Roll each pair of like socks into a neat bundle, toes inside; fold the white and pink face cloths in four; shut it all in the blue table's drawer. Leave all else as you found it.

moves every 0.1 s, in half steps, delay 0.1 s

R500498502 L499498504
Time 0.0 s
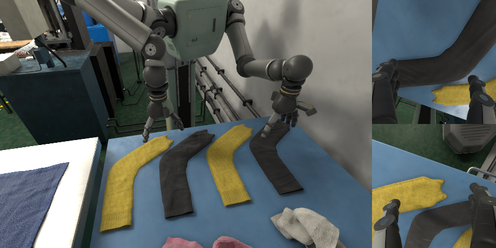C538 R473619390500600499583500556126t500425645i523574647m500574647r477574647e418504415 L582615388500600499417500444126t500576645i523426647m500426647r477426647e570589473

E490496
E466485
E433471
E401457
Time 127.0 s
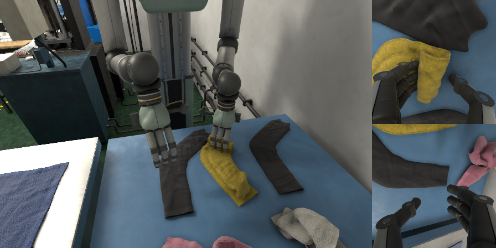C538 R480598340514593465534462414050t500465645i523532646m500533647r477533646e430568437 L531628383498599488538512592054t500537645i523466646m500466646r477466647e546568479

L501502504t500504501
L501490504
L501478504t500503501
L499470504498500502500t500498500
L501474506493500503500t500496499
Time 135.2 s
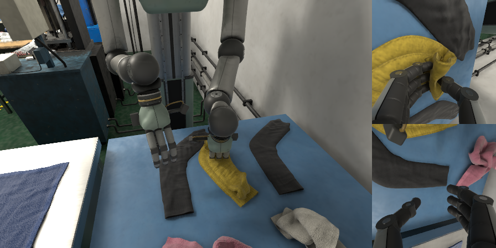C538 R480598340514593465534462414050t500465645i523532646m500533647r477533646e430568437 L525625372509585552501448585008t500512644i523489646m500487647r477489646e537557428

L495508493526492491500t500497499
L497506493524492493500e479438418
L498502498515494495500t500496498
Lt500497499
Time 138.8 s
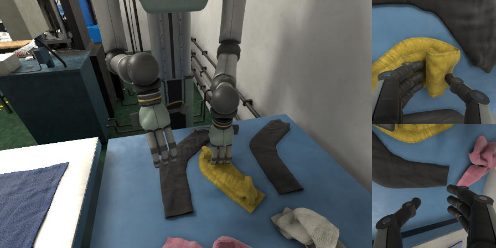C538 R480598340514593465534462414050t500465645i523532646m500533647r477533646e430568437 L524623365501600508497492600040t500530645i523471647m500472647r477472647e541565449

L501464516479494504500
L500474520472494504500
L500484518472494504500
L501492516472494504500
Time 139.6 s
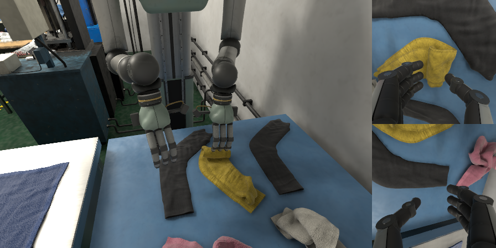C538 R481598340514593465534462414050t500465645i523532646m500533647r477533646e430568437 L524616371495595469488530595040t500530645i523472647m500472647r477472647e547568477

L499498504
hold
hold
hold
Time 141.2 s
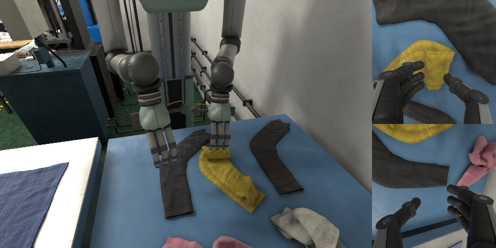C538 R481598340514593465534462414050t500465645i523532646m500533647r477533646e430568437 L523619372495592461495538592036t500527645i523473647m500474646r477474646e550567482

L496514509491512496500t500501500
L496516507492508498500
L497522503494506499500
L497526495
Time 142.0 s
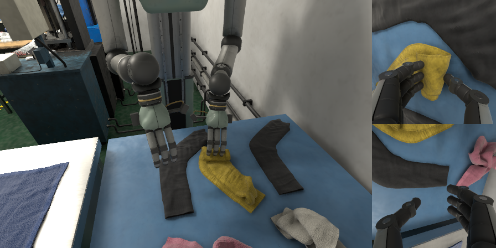C538 R481598340514593465534462414050t500465645i523532646m500533647r477533646e430567437 L522626372493590456502544590036t500527644i523473647m500473647r477473647e551567484

hold
Lt500502501
hold
L500504500498500500500t500500501i500502500m500502500r500502500
Lt500496501i500506500m500506500r500506500
L500504498496500499500t500493501i500509500m500509500r500509500
L501504496494500501500t500490501i500511500m500511500r500511500
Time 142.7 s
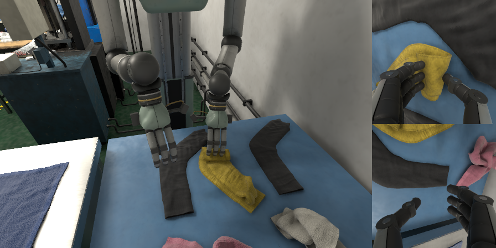C538 R481598340514593465534462414050t500465645i523532646m500533647r477533646e430568437 L522627372494589455502545589028t500523645i523477647m500478647r477478647e551567484

L501504496493500503500t500499500i500501500m500501500r500501500
L500504498491500502500t500489496i500506498m500506498r500506498
L500502498490500500500t500481491i500511496m500511496r500511496
L500502498490500500500t500477489i500514495m500515495r500514495
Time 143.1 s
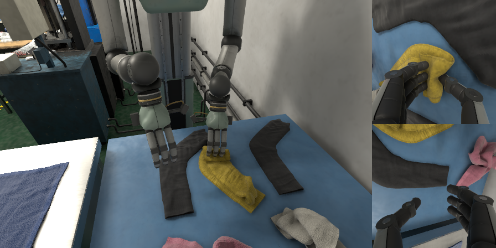C538 R481598340514593465534462414050t500465645i523532646m500533647r477533646e430568437 L522627370493586450502551586012t500513642i523485645m500484646r477485645e552566486

L498502498489500502500m500512496
L498504498485500503500t500485493
L500504500485500503500i500507498
L500502502491500502500r500508498
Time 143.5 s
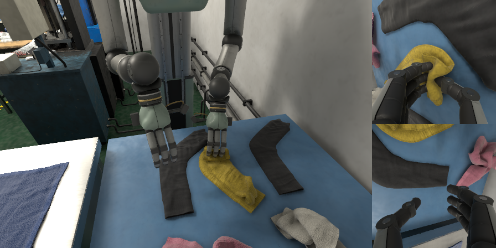C538 R481598340514593465534462414050t500465645i523532646m500533647r477533646e430568437 L522628369491581442501559581007t500509641i523489644m500485646r477488644e553566489

Lm500512496
L500500500t500485493i500508497
Lm500513496
Lr500509497
Li500508497
hold
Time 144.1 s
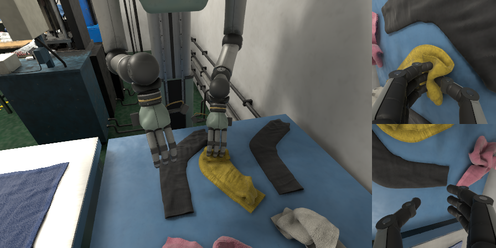C538 R481598340514593465534462414050t500465645i523532646m500533647r477533646e430568437 L522628369491580441501560580007t500509642i523489645m500484646r477489645e553566489

L501500504t500486493r500508497
L504496511500502500500i500507498m500512496e513498507
L507492516500504500500t500487494r500507497
L508494518500510500500
L508498518500516500500t500488494
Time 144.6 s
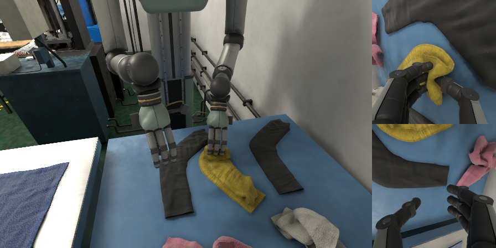C538 R481598340514593465534462414050t500465645i523532646m500533647r477533646e430568437 L523627371490580441503560580008t500510642i523489645m500485646r477489645e556565492

L508500518500516500500t500488495i500506498r500507498
L506498518500516500500m500511497r500506498
L507498516500516500500t500489495i500505498
L507500516500518500500t500489495m500510497
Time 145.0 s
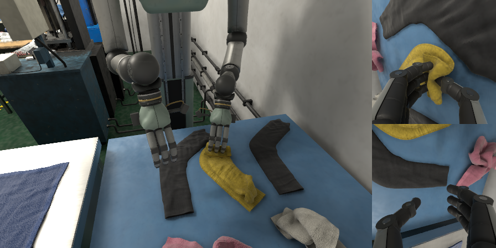C538 R481598340514593465534462414050t500465645i523532646m500533647r477533646e430568437 L524627375483580442513560579008t500510643i523490645m500485647r477489645e560563494

L507500516500518500500t500490496
L506498518500518500500t500491497i500504499m500509497r500505499
L506498518500516500500t500492497
L504500517500516500500r500504499
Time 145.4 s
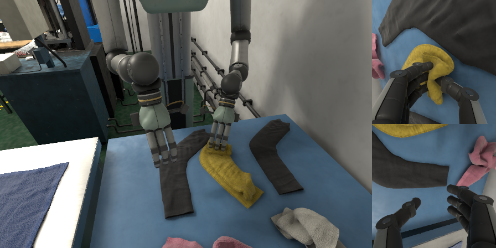C538 R481598340514593465534462414050t500465645i523532646m500533647r477533646e430568437 L526627378476580445523560577008t500510643i523489646m500485647r477489646e565562495

L505500515500516500500t500493498i500503499m500508498
L507500516500518500500t500495498r500503499
L506500518500518502500t500496498i500502499m500507498r500502499
L506502518500514500500t500497498m500506498
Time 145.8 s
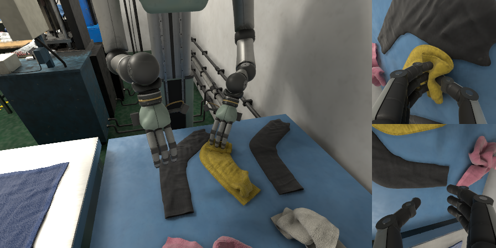C538 R481598340514593465534462414050t500465645i523532646m500533647r477533646e430568437 L527627382469580448533560573008t500511644i523489646m500485647r477489646e570561495

L504502511500508500500t500498500i500501500r500501500
hold
hold
Lt500497499m500505499
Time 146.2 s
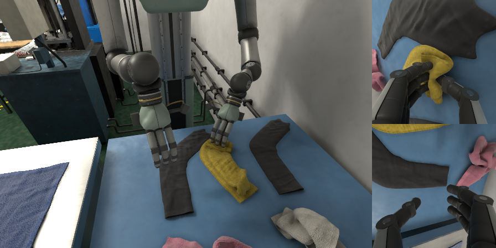C538 R481598340514593465534462414050t500465645i523532646m500533647r477533646e430568437 L528627383466580450536560571009t500512645i523489646m500486647r477488647e572560495

Lt500498499i500501500m500504499
hold
L498500502t500499500r500501500
Li500501500
L498500500t500499500m500503499
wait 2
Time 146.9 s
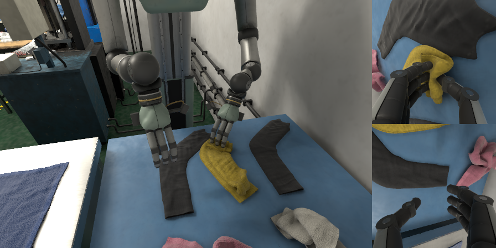C538 R481598340514593465534462414050t500465645i523532646m500533647r477533646e430568437 L528627383466580450536560571010t500513645i523488646m500486647r477488647e572560495

hold
Lt500499500
Li500500499
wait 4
Li500501500e488504499
Le464510507
Le443514510
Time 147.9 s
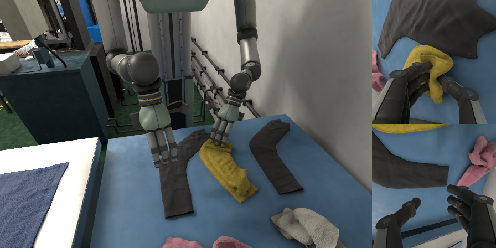C538 R481598340514593465534462414050t500465645i523532646m500533647r477533646e430568437 L528628383466580450536560571010t500513645i523488646m500486647r477488647e568561495

Le435514509
Le431510506
Le430510502
Le431508498
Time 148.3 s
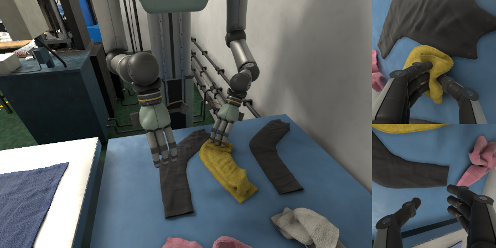C538 R481598340514593465534462414050t500465645i523532646m500533647r477533646e430568437 L528627383466580450536560571010t500513645i523488646m500486647r477488647e554563497

L498496498505498497500e440506491
L497488493514492493500e459506481
L497482487519486490500
L497480487521484488500
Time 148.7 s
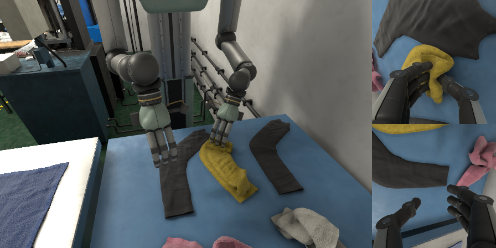C538 R481598340514593465534462414050t500465645i523532646m500533647r477533646e430568437 L528626382472585455534552578010t500514645i523488646m500486647r477488647e544565494

L497482487523484489500
L497484487523484489500
L497486487522484490500
L497486487522484490500
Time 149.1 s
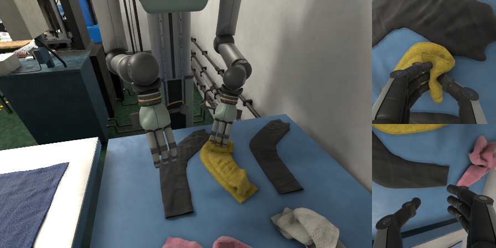C538 R481598340514593465534462414050t500465645i523532646m500533647r477533646e430568437 L527623379484593468528535589011t500514646i523489646m500486647r477488647e542567486

L497488487522484492500
L499490487522484492500
L499490487522484492500
L499492485522484490500
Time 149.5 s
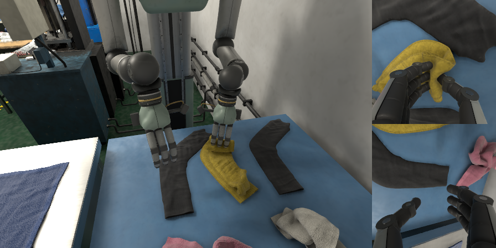C538 R481598340514593465534462414050t500465645i523532646m500533647r477533646e430568437 L527621376493598483518518597011t500514646i523489646m500486647r477488647e540568475

L497494485522486492500
L497494485522486492500
L499494487522484492500
L499496487522484492500
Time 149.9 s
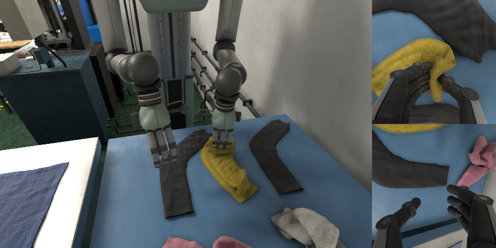C538 R481598340514593465534462414050t500465645i523532646m500533647r477533646e430568437 L527620373499600499507501600011t500514646i523489646m500486647r477488647e539567462

L497498487522484492500
L499498487520484492500
L499498485522484492500
L499500485522484492500
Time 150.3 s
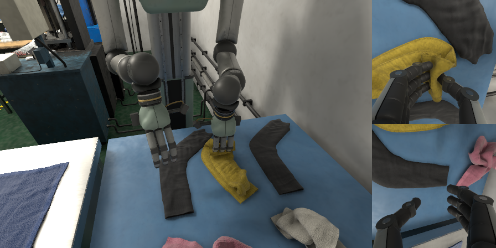C538 R481598340514593465534462414050t500465645i523532646m500533647r477533646e430568437 L526620370504599516495484599010t500514646i523489646m500486647r477488647e537565450

L499502485522484492500
L499502487522484492500
L499502487522484494500
L501504488522484494500
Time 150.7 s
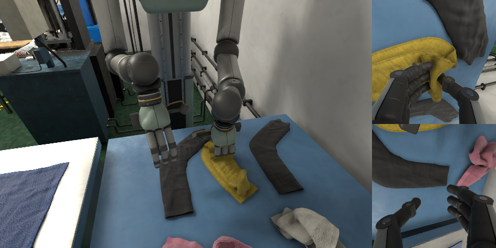C538 R480598340514593465534462414050t500465645i523532646m500533647r477533646e430568437 L526621367506594533482468593010t500514646i523489646m500486647r477488647e536561437

L501504486522484494500
L499506485522486494500
L499508485522486494500
L499510487522484494500
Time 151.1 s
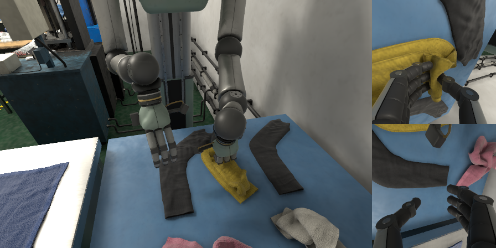C538 R480598340514593465534462414050t500465645i523532646m500533647r477533646e430568437 L526622364505587550470454584010t500514646i523489646m500486647r477488647e535554423

L501512488522484494500
L500510490517488496500
L500508492513492497500
L500504498509494498500
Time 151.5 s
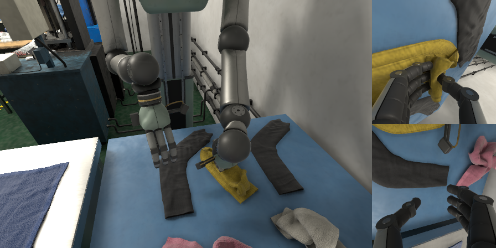C538 R480598340514593465534462414050t500465645i523532646m500533647r477533646e430568437 L526625361503578562461444573010t500514646i523489646m500486647r477488647e535539406

L501500504
hold
hold
hold
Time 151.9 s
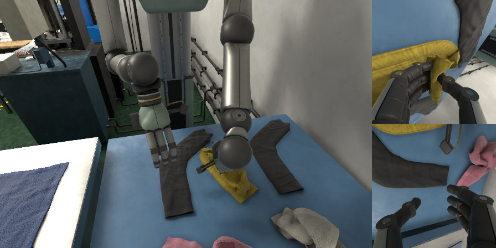C538 R480598340514593465534462414050t500465645i523532646m500533647r477533646e430568438 L526625361503577563460443572010t500514646i523489646m500486647r477488647e535535403

hold
L502498500498498502500
L504496499493496503500e512520511
L506496499491496502500
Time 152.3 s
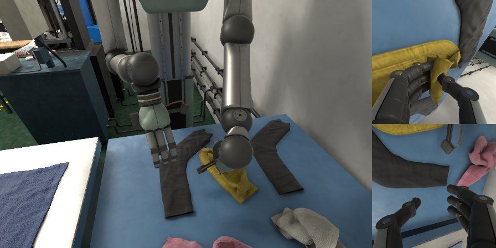C538 R480598340514593465534462414050t500465645i523532646m500533647r477533646e430568437 L526625360501579562459444572010t500514646i523489646m500486647r477488647e536537404

L508496500491496502500
L505496497493496505500
L505496497493496505500
hold
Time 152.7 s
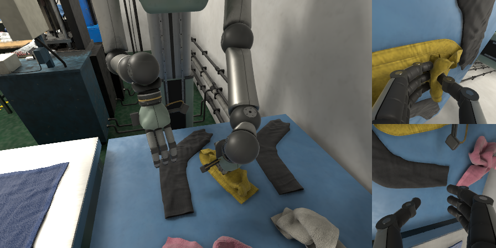C538 R481598340514593465534462414050t500465645i523532646m500533647r477533646e430568437 L527625359497582557459447574010t500514646i523489646m500486647r477488647e538543409

L502498502
hold
hold
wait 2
L501496504
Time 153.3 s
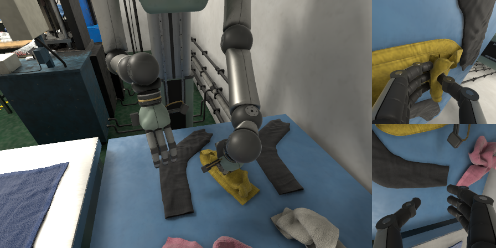C538 R480598340514593465534462414050t500465645i523532646m500533647r477533646e430568437 L527625359497583556458448574010t500514646i523489646m500486647r477488647e538543410

hold
hold
L501498504
hold
hold
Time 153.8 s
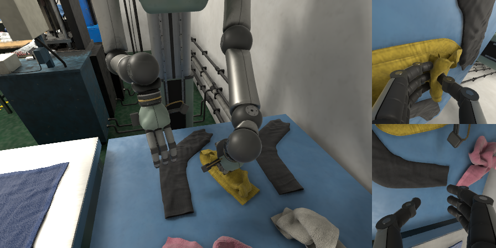C538 R480598340514593465534462414050t500465645i523532646m500533647r477533646e430568437 L527624359497582556458448574010t500514646i523489646m500486647r477488647e538543410

hold
L500496502488500499500t500500499i500498501m500501500r500499500
L502496502476500499500t500507500i500491501m500494500r500492500
L501498506472500498500t500515500i500484501m500486500r500484500
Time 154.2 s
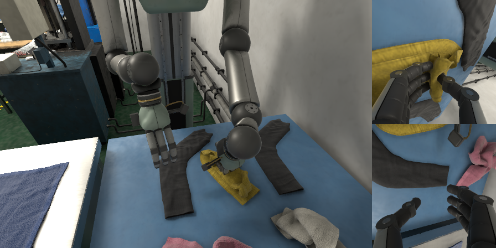C538 R480598340514593465534462414050t500465645i523532646m500533647r477533646e430568437 L528624359497587549458454579013t500515645i523487647m500485647r477487647e537549417

L501498504472500498500t500516500i500483500m500485500r500484500
L502498502472500498500t500514499m500488499
L504498499472500498500t500508499
L502496498474500499500r500497500
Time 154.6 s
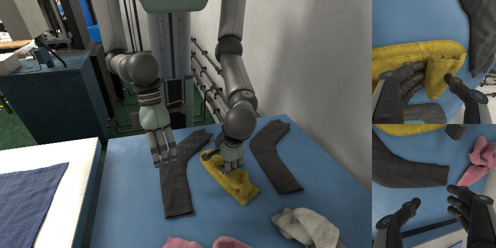C538 R480598340514593465534462414050t500465645i523532646m500533647r477533646e430568437 L528624358498596529458473586042t500531645i523471647m500471647r477472647e536558430

L502496498478500499500t500501500m500499500
L505498497484500499500
L505500495488500499500
L503500495490500500500
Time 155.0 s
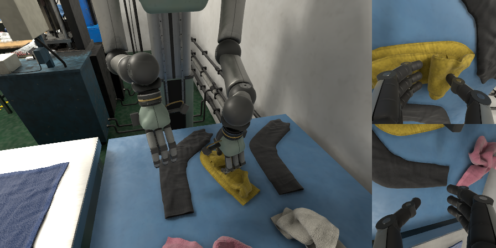C538 R481598340514593465534462414050t500465645i523532646m500533647r477533646e430568437 L529624357499599516457485589045t500532645i523470647m500470647r477470647e538561437

L503500497492500498500
L505498495492500498500
L505498495492500500500
L503500495494500501500
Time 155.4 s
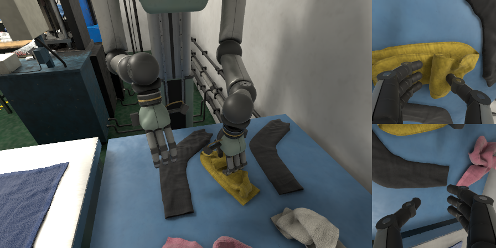C538 R481598340514593465534462414050t500465645i523532646m500533647r477533646e430568437 L530624355500599510457491590045t500532645i523470647m500470647r477470647e539562439

L503500495494500499500
L503500497496500499500
L502496500
L502482500
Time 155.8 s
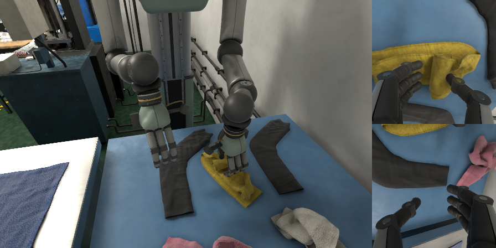C538 R481598340514593465534462414050t500465645i523532646m500533647r477533646e430568437 L530624354500600508457493590045t500532645i523470647m500470647r477470647e540562439

L500468502496500499500
L496462509488504499500
L494464517480508500500
L493474521474510499500
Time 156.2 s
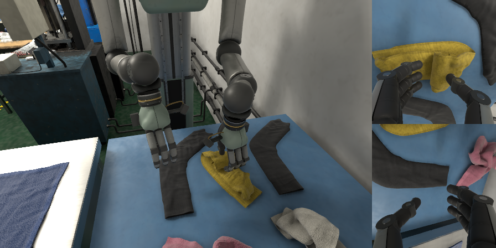C538 R480598340514593465534462414050t500465645i523532646m500533647r477533646e430568437 L530617355500600499460501592045t500532645i523470647m500470647r477470647e539564445

L493484521472508496500
L493492521472506496500
L494494519470506498500
L492496521470506498500
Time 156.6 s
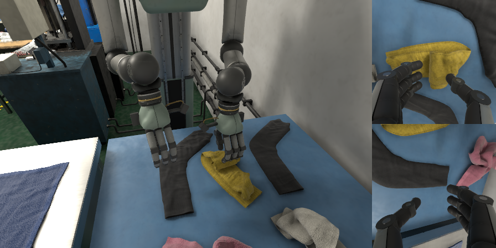C538 R480598340514593465534462414050t500465645i523532646m500533647r477533646e430568437 L528614359502597477465522591045t500532645i523470647m500470647r477470647e549567458

L492498521472504498500
L495498513484502501500
hold
hold
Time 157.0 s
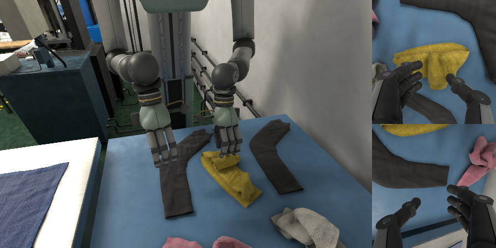C538 R481598340514593465534462414050t500465645i523532646m500533647r477533646e430568437 L527614361502594465467534588045t500532645i523470647m500470647r477470647e560566464

hold
hold
hold
L500500502498500500500
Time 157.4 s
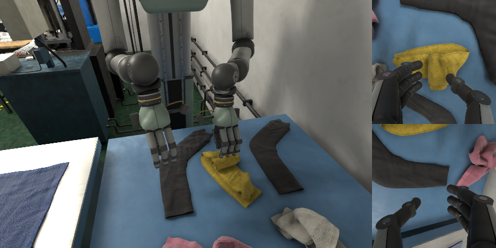C538 R481598340514593465534462414050t500465645i523532646m500533647r477533646e430568437 L527614361502594465467534588045t500532645i523470647m500470647r477470647e560567464

hold
hold
hold
L498506512496502499500r500501500
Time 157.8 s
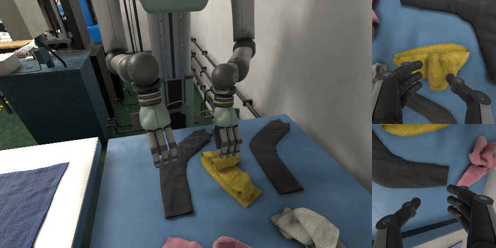C538 R481598340514593465534462414050t500465645i523532646m500533647r477533646e430568437 L527614361503593464467534588045t500532645i523470647m500470647r477470647e561566464

L495514522494504499500t500499500i500501500m500501500
L497518526493506496500
L497518524493506496500
L497520524492506498500
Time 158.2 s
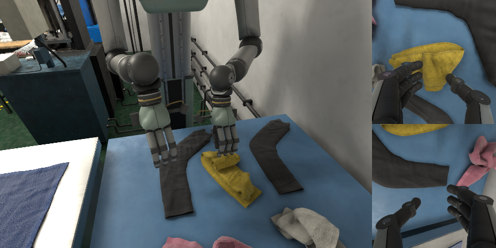C538 R481598340514593465534462414050t500465645i523532646m500533647r477533646e430568437 L526618365503592460471539587043t500531645i523471647m500471647r477471647e571564466

L495520523492504498500
L497520516492504498500e543482489
L499522506e525488487
L500526498
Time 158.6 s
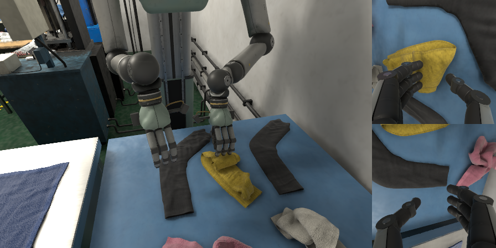C538 R481598340514593465534462414050t500465645i523532646m500533647r477533646e430568437 L526623368503589455474544586043t500531645i523471647m500471647r477471647e580560464

L501526494
L501514496
L500504500
hold
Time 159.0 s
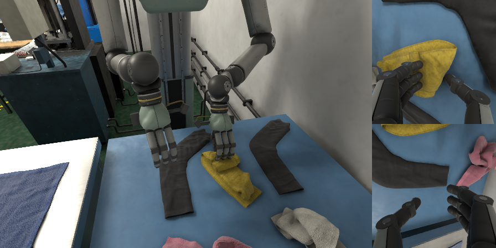C538 R481598340514593465534462414050t500465645i523532646m500533647r477533646e430568437 L526626367503589455474544586041t500529645i523471647m500471647r477471647e579560464

hold
hold
L502504500498500500500t500500501i500502500m500502500r500503500
L502504498496500499500t500496501i500505500m500505500r500506500
L503504497494500499500t500493501i500509500m500508500r500509500
